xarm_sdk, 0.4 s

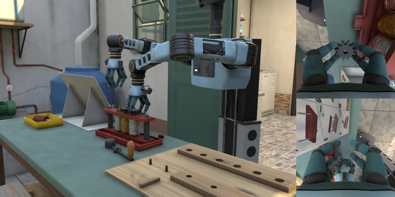R 494 -234 220, 0 1 -100, -92 -39 0, 20, tips 19 -18 131, 19 18 131, -19 18 131, -19 -18 131. L 430 -65 97, 0 0 -100, 92 39 0, 36, tips 18 26 130, 19 -27 131, -19 -26 130, -19 26 130. Base. Camera 829 1156 363, -34 -93 -15, -94 35 0
right.set_servo_cartesian([494.4, -234.1, 219.5, -179.8, 0.3, -67.2])
right.set_gripper_position(154)
right.move_thumb(18.9, -18.4, 131.0)
right.move_index(18.6, 18.1, 130.6)
right.move_middle(-18.6, 18.3, 130.8)
right.move_ring(-18.6, -17.6, 131.4)
left.set_servo_cartesian([430.5, -65.1, 97.3, 179.7, 0.0, 112.8])
left.set_gripper_position(275)
left.move_thumb(18.5, 25.6, 130.1)
left.move_index(18.6, -26.8, 130.5)
left.move_middle(-18.6, -25.7, 130.4)
left.move_ring(-18.6, 26.3, 130.4)
base.move(0.0, 0.0, 0.0)

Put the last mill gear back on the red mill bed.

right.set_servo_cartesian([494.6, -234.3, 219.4, -179.8, 0.2, -67.2])
right.set_gripper_position(158)
right.move_thumb(18.9, -18.6, 130.8)
right.move_index(18.6, 17.8, 130.4)
right.move_middle(-18.6, 18.6, 130.5)
right.move_ring(-18.6, -17.5, 131.5)
left.set_servo_cartesian([489.1, -33.0, 171.8, 179.8, -0.1, 112.3])
left.set_gripper_position(158)
left.move_thumb(18.5, 12.6, 126.1)
left.move_index(18.6, -4.8, 123.5)
left.move_middle(-18.6, -6.8, 124.4)
left.move_ring(-18.6, 5.4, 123.4)
base.move(0.0, -0.1, 0.0)
